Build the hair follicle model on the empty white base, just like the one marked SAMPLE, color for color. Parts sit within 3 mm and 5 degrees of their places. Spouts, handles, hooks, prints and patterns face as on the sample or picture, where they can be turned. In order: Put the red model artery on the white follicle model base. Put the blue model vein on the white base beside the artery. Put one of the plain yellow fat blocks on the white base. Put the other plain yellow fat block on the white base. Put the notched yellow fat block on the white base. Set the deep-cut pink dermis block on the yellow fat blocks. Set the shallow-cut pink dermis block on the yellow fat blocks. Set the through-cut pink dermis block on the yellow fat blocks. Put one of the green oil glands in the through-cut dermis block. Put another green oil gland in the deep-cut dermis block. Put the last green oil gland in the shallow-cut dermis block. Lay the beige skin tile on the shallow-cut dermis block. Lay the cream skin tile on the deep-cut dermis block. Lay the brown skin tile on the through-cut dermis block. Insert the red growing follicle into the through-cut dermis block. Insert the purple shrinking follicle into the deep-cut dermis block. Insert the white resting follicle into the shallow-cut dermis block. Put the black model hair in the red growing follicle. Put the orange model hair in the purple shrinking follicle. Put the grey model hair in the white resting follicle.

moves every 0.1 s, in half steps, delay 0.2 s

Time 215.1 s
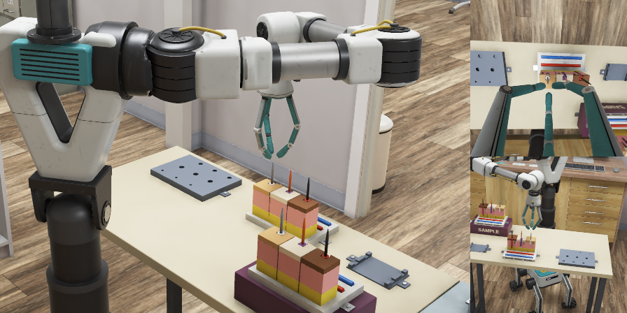C526 R529681638502600498528498404017t500485700i513508700m487508700e575600565

R468494440t500484500i514508500m486508500
R475510455502500502500t500486500i513507500m487507500
R486518475
R492520488
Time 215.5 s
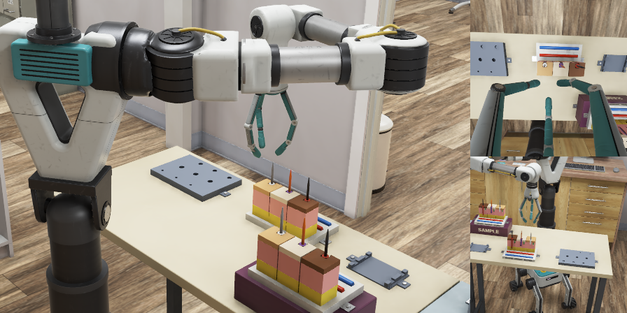C526 R525678629501600500528500404047t500469700i526515700m474515700e575601558

R497514495
hold
hold
hold
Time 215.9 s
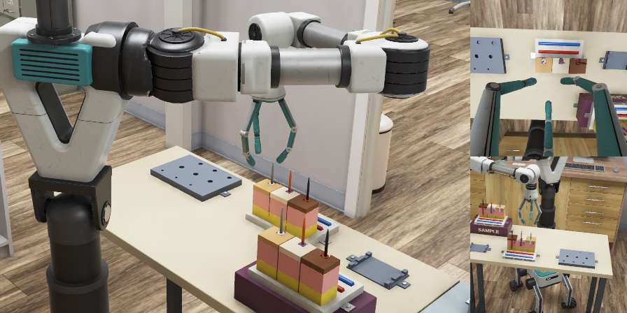C526 R524681627500600500528500404060t500464700i531518700m469518700e575602556

hold
hold
hold
hold
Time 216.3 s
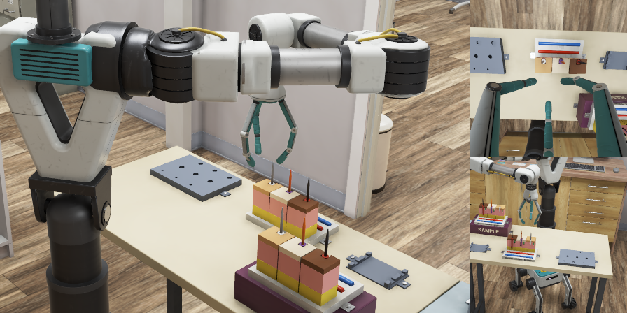C526 R524682627500600500528500404060t500464700i531518700m469518700e575602556

hold
hold
hold
hold
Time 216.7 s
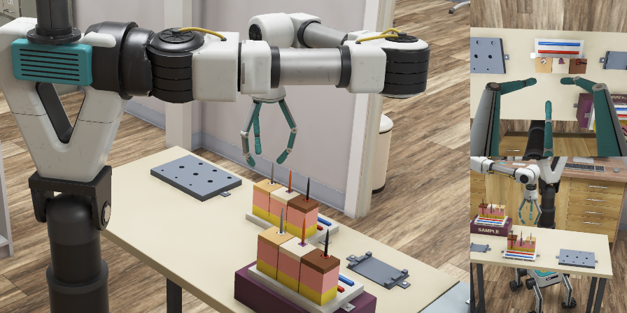C526 R524682627500600500528500404060t500464700i531518700m469518700e575602556

done
